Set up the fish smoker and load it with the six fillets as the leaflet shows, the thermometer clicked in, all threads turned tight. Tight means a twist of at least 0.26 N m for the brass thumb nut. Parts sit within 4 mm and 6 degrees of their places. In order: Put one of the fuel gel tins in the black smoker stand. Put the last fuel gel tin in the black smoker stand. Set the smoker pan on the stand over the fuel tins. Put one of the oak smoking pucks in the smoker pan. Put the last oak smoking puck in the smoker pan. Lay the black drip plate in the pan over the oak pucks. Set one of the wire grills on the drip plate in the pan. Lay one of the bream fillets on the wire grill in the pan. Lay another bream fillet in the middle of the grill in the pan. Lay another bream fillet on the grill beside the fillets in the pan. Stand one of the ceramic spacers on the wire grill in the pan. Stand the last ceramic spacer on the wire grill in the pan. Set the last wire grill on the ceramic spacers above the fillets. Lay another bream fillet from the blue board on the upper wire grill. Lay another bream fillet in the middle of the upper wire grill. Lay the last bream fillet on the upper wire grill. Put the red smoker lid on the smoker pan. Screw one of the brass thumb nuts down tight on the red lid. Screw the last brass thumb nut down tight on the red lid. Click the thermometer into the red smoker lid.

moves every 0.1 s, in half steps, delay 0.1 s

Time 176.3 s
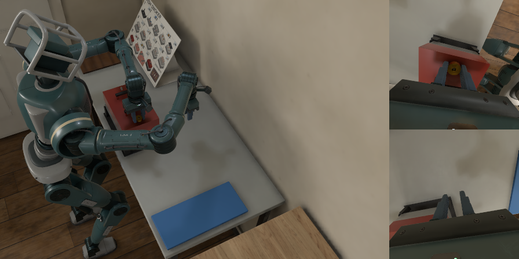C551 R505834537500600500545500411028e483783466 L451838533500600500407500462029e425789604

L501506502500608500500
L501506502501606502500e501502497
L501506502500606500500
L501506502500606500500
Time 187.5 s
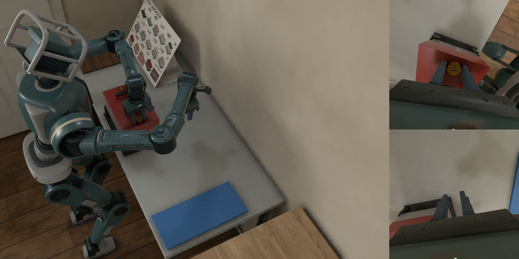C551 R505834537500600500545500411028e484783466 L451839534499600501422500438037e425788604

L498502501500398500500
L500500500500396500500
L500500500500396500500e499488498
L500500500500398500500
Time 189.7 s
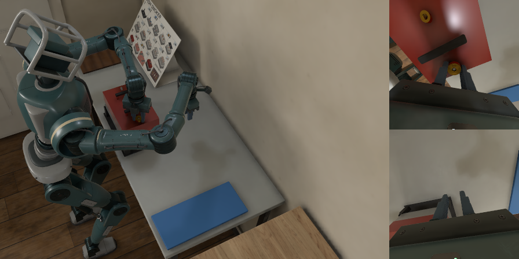C551 R505834537500600500545500411028e484783466 L451839533499600500598501479029e425784604

L500500500500596500500
L500500500500604500500
L500500500500606500500
L500500500500606500500
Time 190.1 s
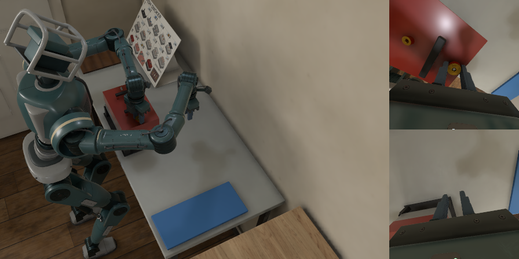C551 R505834537500600500545500411028e483783466 L451839533499600501566501425029e425786604

L500500500498606501500e500500500
L500500500498606501500
L500500500500606500500
L500500500500606500500
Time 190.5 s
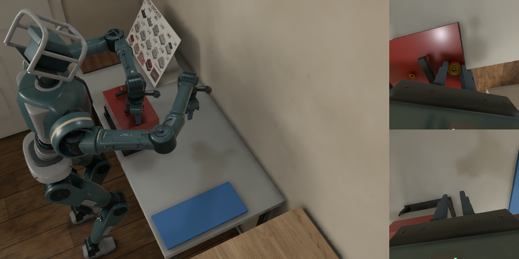C551 R505834537500600500545500411028e484783466 L451839533499600501492501400029e425787604

L500500500498606501500
L500500500498606501500
L500500500499606503500e501500497
L500500500501606502500
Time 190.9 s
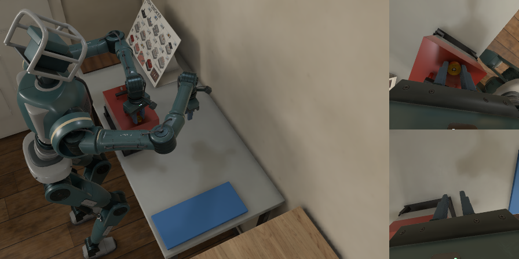C551 R505834537500600500545500411028e484783466 L451839534500600501422500437029e425789604

L500500500498606501500
L500498500499606503500
L500498500501606502500
L500498500500606500500
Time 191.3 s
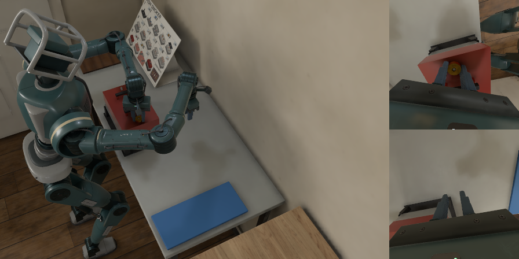C551 R506834537500600500545500411028e484782466 L451839533500600500401500512029e425790604

L500498500500606500500e500500500
L500498500501606502500
L500498500500606500500
L500498500500606500500
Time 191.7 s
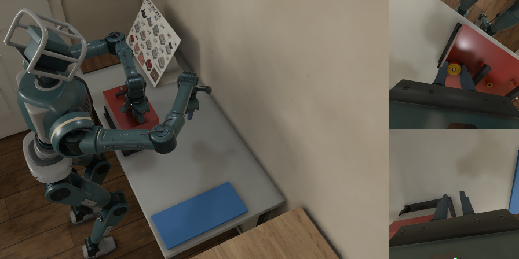C551 R506834537500600500545500411028e484782466 L451839533499600500440500580029e425791604

L498498501500606500500
L498498501500606500500e499496503
L498498501500606500500
L498498501500606500500
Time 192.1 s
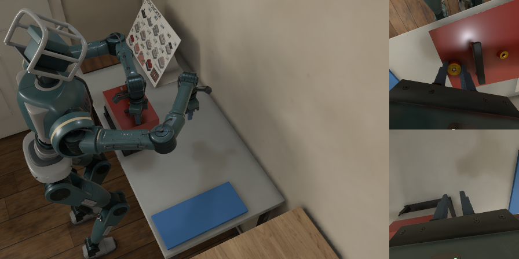C551 R506834537500600500545500411028e484782466 L451839533500600500516500599029e425792604

L498498501500584500500
L498498501500540500500
hold
hold
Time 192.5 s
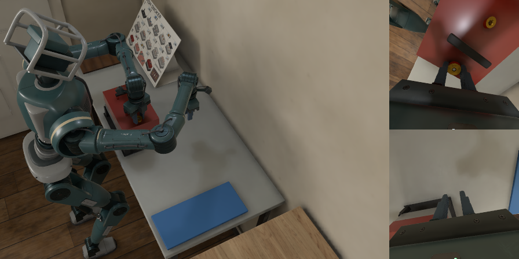C551 R506834537500600500545500411028e484782466 L451839533500600500567500574029e425792604

L498498501500500500510
L498498501500500500509
hold
hold
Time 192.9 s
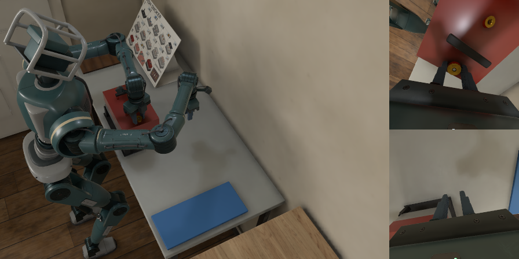C551 R506834537500600500545500411028e484782466 L451839533500600500568500573037e425792604

L502500499500492500500
L500500500500456500500
L500500500500418500500
Re500502500 L500500500500400500500e500492500
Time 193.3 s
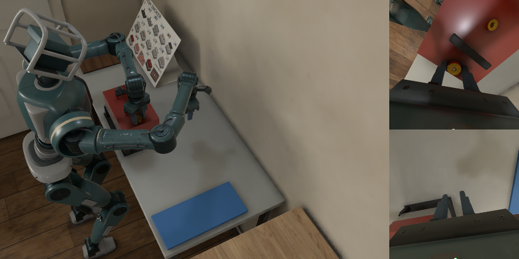C551 R506834537500600500545500411028e484782466 L451839533500600500557500582038e425792604

L500500500500396500500
L500500500500396500500
L500500500500396500500
L500500500500396500500
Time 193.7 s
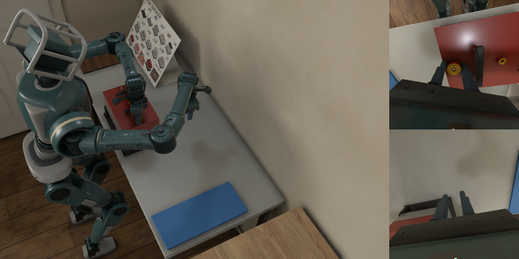C551 R506834537500600500545500411028e484782466 L451839533500600500483500599038e425791604

L500500500500398500500e499492503
L500500500501398502500
L500500500501396502500
L500502500500396500500
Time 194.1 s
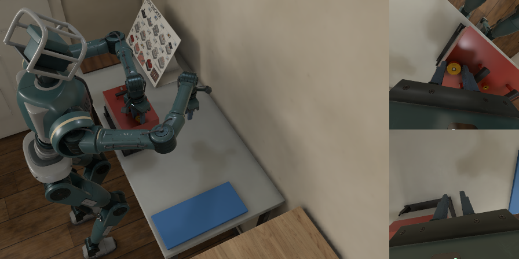C551 R505834537500600500545500411028e484782466 L451839534499600500418499558038e425790604

L500500500502396499500e499492503
L500500500502398499500
L499500498500398500500
L500500500500398500500
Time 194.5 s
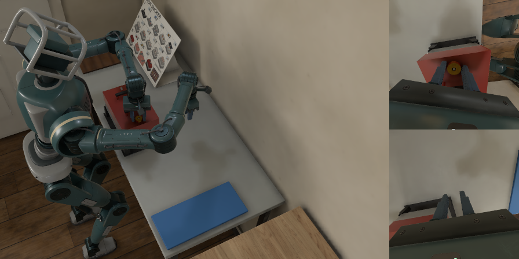C551 R505834537500600500545500411028e484782466 L451839534499600501402500483038e425789604

L500500500500396500500e498488501
Re499498503 L500500500500396500500
L500498500500396500500
L500498500500396500500
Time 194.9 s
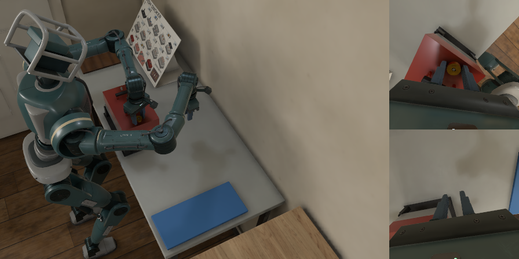C551 R505834537500600500545500411028e483782466 L451839533499600500443500418038e425788604

L500502500500398500500
L500500500500398500500
L500500500500396500500
L500500500500396500500
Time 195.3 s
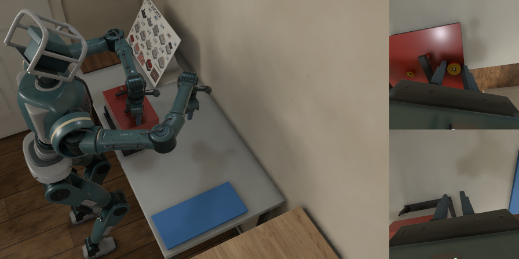C551 R506834537500600500545500411028e483782466 L451839533499600500517500402038e425787604

L500500500500396500500
L500500500500396500500
L500500500500402500500e499486498
L500500500500428500500
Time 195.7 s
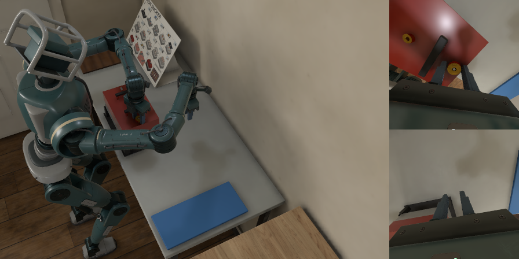C551 R505834537500600500545500411028e483782466 L451839533499600500582501443038e425786604

L500500500502456499500
L500502500500478500500
L500502500500494500500
L500500500
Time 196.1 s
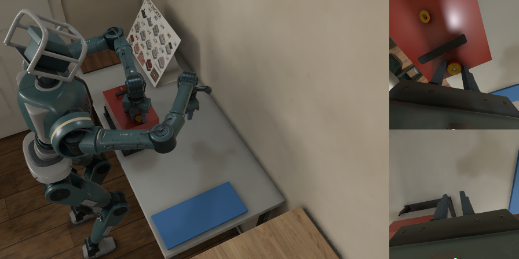C551 R505834537500600500545500411028e483782466 L451839533499600500598501479038e425784604

L500500500500502500463
hold
hold
hold
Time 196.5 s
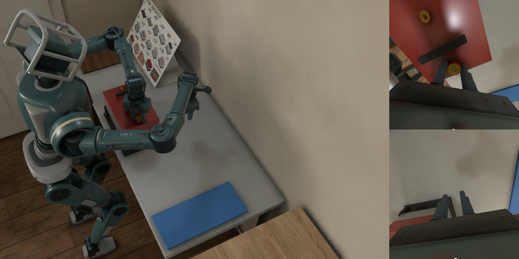C551 R506834537500600500545500411028e483782466 L451839533499600500598501478030e425785604

L500500500500508500500
L500500500500544500500
L500500500500584500500
L500500500500602500500
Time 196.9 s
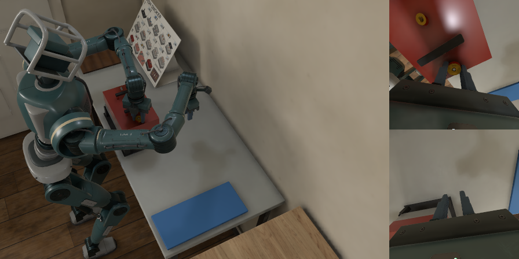C551 R505834537500600500545500411028e483782466 L451839533499600500593501465029e425785604

L500500500500606500500
L500500500500606500500
L500500500500606500500e500500500
L500500500500606500500
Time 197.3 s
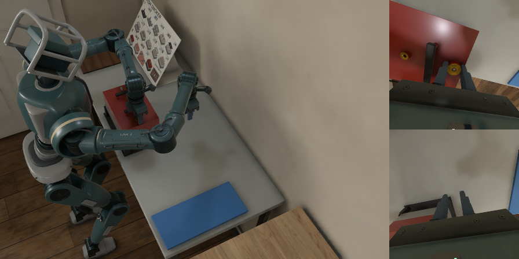C551 R505834537500600500545500411028e483782466 L451839533500600500541501409029e425787604

L500500500500606500500
L500500500501606502500
L500500500501606502500
L500500500500606500500
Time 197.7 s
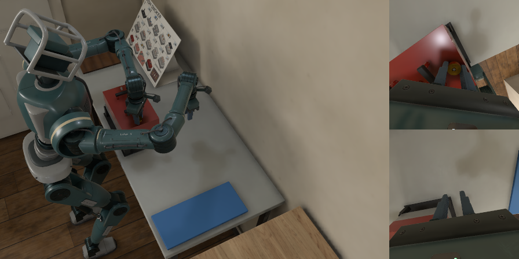C551 R505834537500600500545500411028e483782466 L451839533500600500462500407029e425788604

L500500500500606500500e500500500
L500500500500606500500
L500500500498606501500
L500498500499606503500
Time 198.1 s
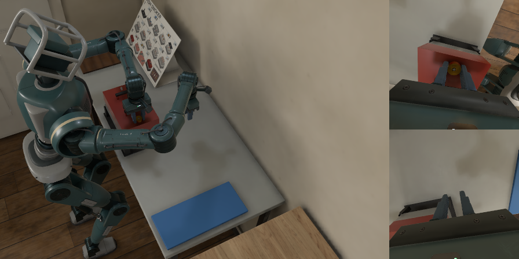C551 R505834537500600500545500411028e483781466 L451839533500600501407500463029e425789604

L500498500501606502500
L500498500501606502500
L500498500501606502500e500500500
L500498500501606502500
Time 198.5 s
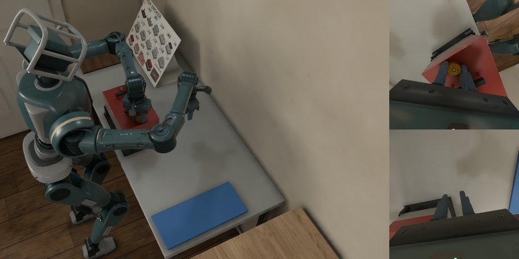C551 R505834537500600500545500411028e483781466 L451839533500600500409500542029e425791604

L500498500501606502500
L500498500501606502500
L500498500501606502500e500500500
L498498501501606502500
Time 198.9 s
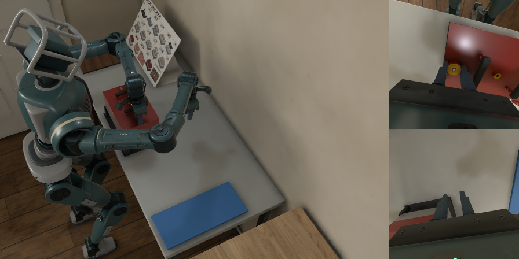C551 R506834537500600500545500411028e483781466 L451839533500600500467500594029e425792604

L498498501501606502500
L498498501501606502500
L500498500500598500500e499496503
L500498500500562500500
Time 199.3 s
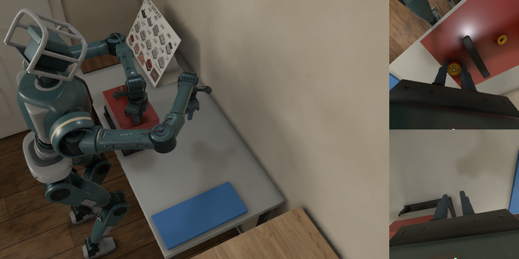C551 R506834537500600500545500411028e483781466 L451839533500600500545500589029e425792604

hold
hold
hold
L498498501500500500510
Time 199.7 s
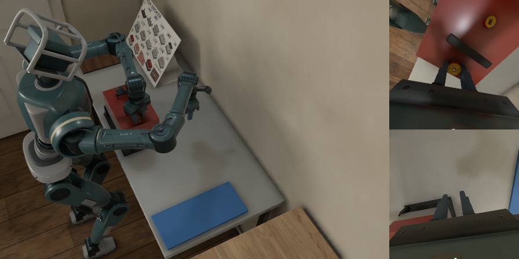C551 R506834537500600500545500411028e483781466 L451839533500600500568500574029e425792604

L498498501500500500508
hold
hold
L502500499500476500500
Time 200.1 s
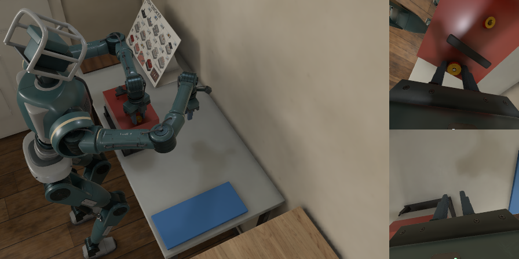C551 R505834537500600500545500411028e483781466 L451839533500600500568500574037e425792604

L500500500500434500500
L500500500500408500500
L500500500500400500500
L500500500500398500500e499492503
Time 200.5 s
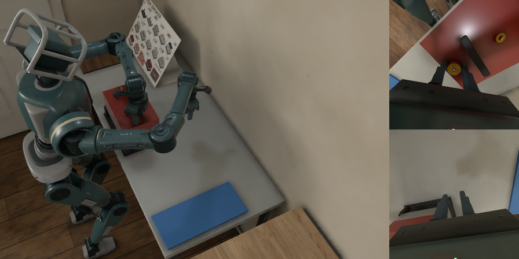C551 R505834537500600500545500411028e483781466 L451839533500600500532500595037e425792604

L500500500500396500500
L500500500500396500500
L500502500501398502500
L500500500501398502500
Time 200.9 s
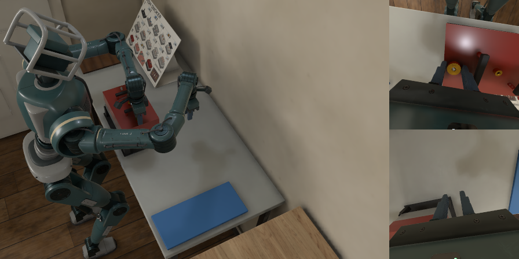C551 R505834537500600500545500411028e483781466 L451839533500600500456500590037e425791604

L499500498502398499500e499490503
L500500500502396499500
L500500500500398500500
L500500500500398500500
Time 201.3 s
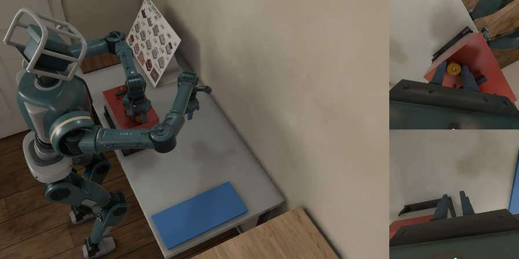C551 R505834537500600500545500411028e483781466 L451839533499600501405499532037e425790604

L500500500500398500500e499492503
Re500506500 L500500500500398500500
L500500500500398500500
L500498500500396500500
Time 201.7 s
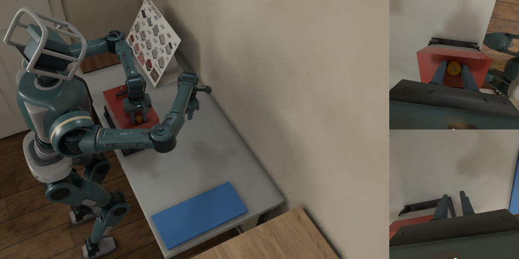C551 R505834537500600500545500411028e484781466 L451839533499600500410500457037e425789604

L500498500502396499500e499488503
L500500500500398500500
L500500500500398500500
L500502500500398500500
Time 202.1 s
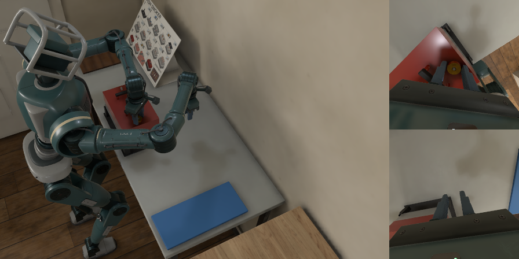C551 R506834537500600500545500411028e484781466 L451839533500600500467500406037e425788604

L500500500500398500500e499488498
L500500500500398500500
L500498500500396500500
L500500500500398500500
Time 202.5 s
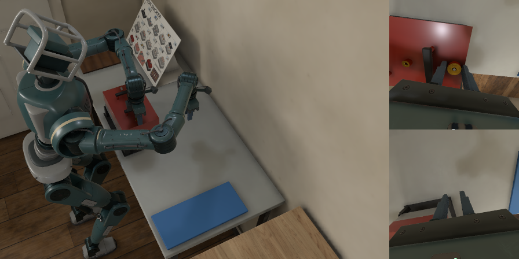C551 R505834537500600500545500411028e483782466 L451839534499600501543501410037e425787604

L500500500500398500500
L500500500500412500500
L500502500500442500500
L500502500500470500500
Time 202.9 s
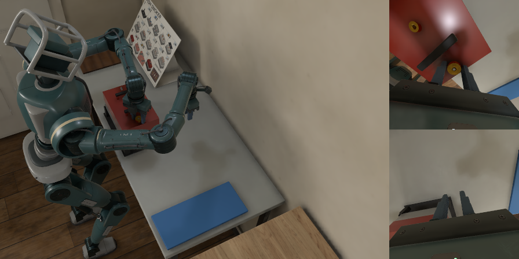C551 R506834537500600500545500411028e483782466 L451839533499600500592501462037e425786604

L500500500500488500500
L500500500
hold
L500500500500500500463
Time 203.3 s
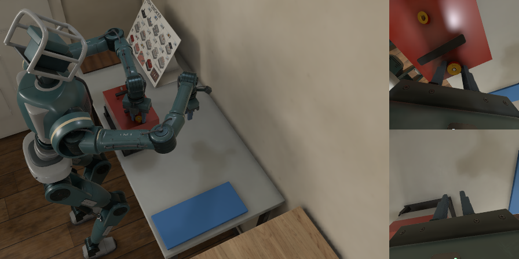C551 R505834537500600500545500411028e483782466 L451839533499600500597501475037e425786604

Le500494500
hold
hold
L500500500500524500500
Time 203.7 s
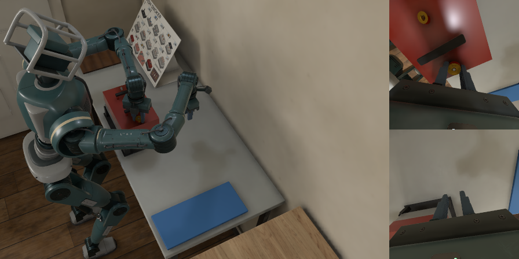C551 R505834537500600500545500411028e483781466 L451839533499600500597501475027e425785604

L500500500500566500500
L500500500500592500500
L500500500500600500500
L500500500500602500500
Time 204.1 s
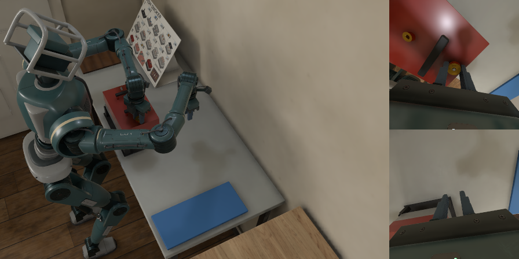C551 R505834537500600500545500411028e484782466 L451839533499600500572501431027e425786604

L500500500500602500500e500502500
L500500500500602500500
L500500500500602500500
L500500500500600500500
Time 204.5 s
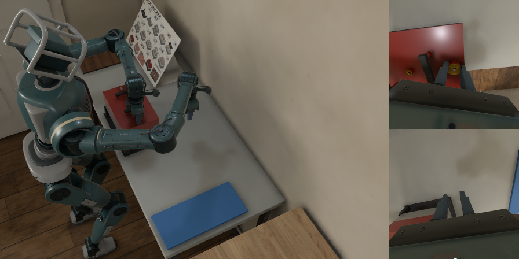C551 R505834537500600500545500411028e483782466 L451839533499600501503501400027e425788604

L500500500500600500500
L500500500498602501500e500502500
L500500500499602503500
L500500500501602502500
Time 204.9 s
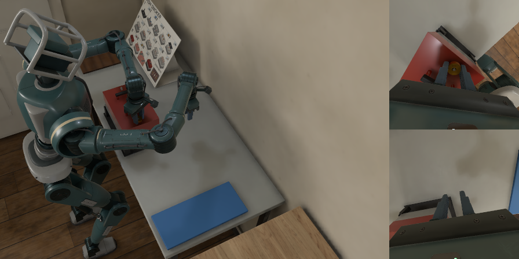C551 R505834537500600500545500411028e483782466 L451839533500600501433500426027e425789604

L500500500498602501500
L500500500499602503500
L500500500501602502500e500498500
L500500500501602502500
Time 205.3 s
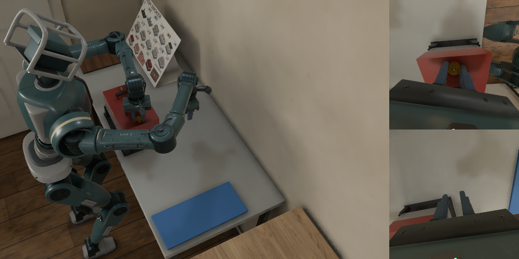C551 R505834537500600500545500411028e483782466 L451839533500600500400500494027e425790604

L500500500501602502500
L500500500501602502500
L500500500501602502500
L500500500501602502500
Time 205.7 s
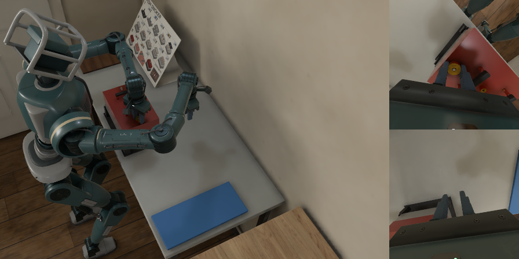C551 R505834537500600500545500411028e483782466 L451839533500600500425500566027e425791604

L500500500501602502500
L498500501501602502500e500498500
L498500501501602502500
L498500501501578502500
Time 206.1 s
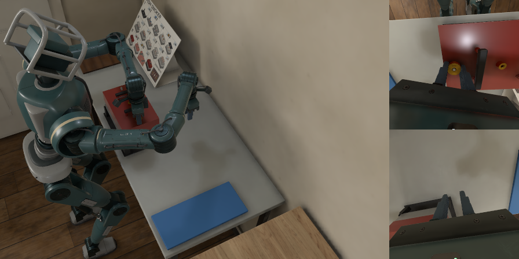C551 R506834537500600500545500411028e483782466 L451839533500600500492500600027e425792604

L500500500501540502500
hold
hold
hold
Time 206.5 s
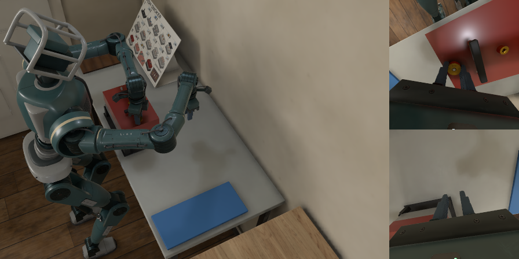C551 R505834537500600500545500411028e483782466 L451839533499600500517500599027e425792603

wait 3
L498502501
hold
hold
L498502501500514500500
L500502500500520500500
L500502500500518500500
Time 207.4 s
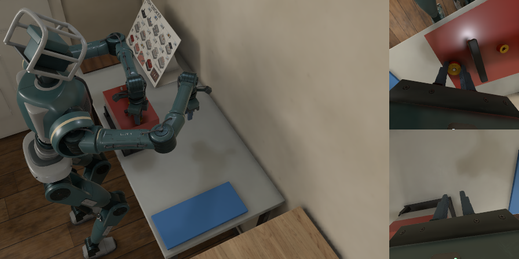C551 R506834537500600500545500411028e484782466 L451839533499600500521500598027e425792604

hold
hold
L498502501500506500511
hold
